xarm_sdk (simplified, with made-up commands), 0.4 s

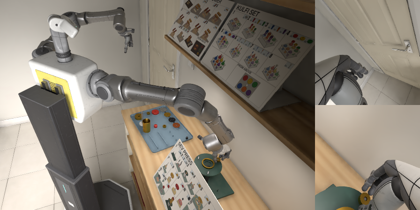R 321 -751 119, 0 0 -100, 87 -49 0, 29, tips 15 28 135, 26 72 136, 6 73 136, -11 43 71. L 661 82 488, 0 0 -100, -94 -35 0, 104, tips 9 10 133, 25 -112 135, 6 -113 135, -11 -113 131. Base. Camera -555 -843 1083, 70 40 -59, 49 -87 1
right.set_servo_cartesian([320.7, -751.3, 118.6, -179.9, 0.1, 60.6])
right.set_gripper_position(234)
right.move_thumb(14.8, 27.9, 134.7)
right.move_index(25.6, 72.3, 135.6)
right.move_middle(6.2, 73.2, 135.7)
right.move_ring(-11.0, 43.5, 71.2)
left.set_servo_cartesian([660.9, 81.9, 488.3, 180.0, 0.1, -69.8])
left.set_gripper_position(850)
left.move_thumb(8.8, 9.9, 133.1)
left.move_index(24.9, -112.5, 134.8)
left.move_middle(6.5, -112.6, 135.3)
left.move_ring(-11.4, -113.2, 131.3)
base.move(0.0, 0.0, 0.0)

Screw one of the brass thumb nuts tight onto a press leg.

right.set_servo_cartesian([319.1, -750.2, 118.4, -179.7, 0.1, 60.6])
right.set_gripper_position(213)
right.move_thumb(15.6, 29.9, 134.5)
right.move_index(24.8, 72.6, 135.7)
right.move_middle(6.2, 73.3, 135.7)
right.move_ring(-11.0, 43.5, 71.3)
left.set_servo_cartesian([661.5, 81.9, 488.0, 179.9, 0.1, -69.8])
